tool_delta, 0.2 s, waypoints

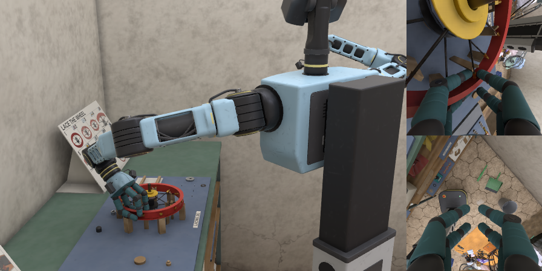R 402 350 1558, 0 100 0, 80 0 59, 13, tips 19 -14 131, 19 15 131, -19 15 131, -19 -14 131. L -202 598 1157, 60 73 -33, 67 -68 -29, 7, tips 18 12 130, 19 -11 131, -19 -12 131, -19 12 131. Base. Camera 683, -1 30 95, 100 2 0

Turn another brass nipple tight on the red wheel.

R500500500t500501500i500500500m500499500 L499499501500499500495t500499499i500503498m500505498r500495498 B500500500
